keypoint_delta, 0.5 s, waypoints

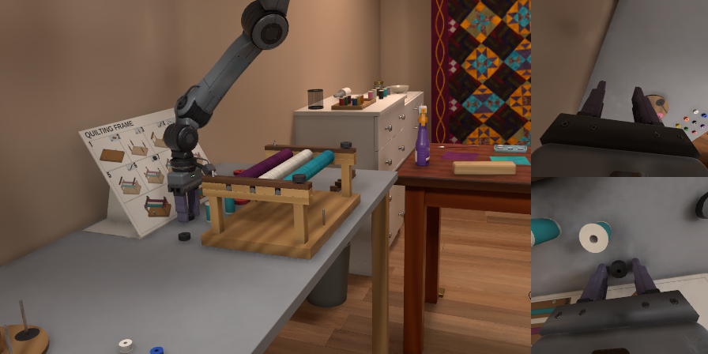R -232 445 1315, 0 100 0, -42 0 -91, 45. L -605 266 922, 0 100 0, 99 0 -15, 48. Base. Camera 1262, -2 26 97, 100 6 0

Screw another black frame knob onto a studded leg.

R501500500481500460518500541 L500500500500500500500500500 B500500500
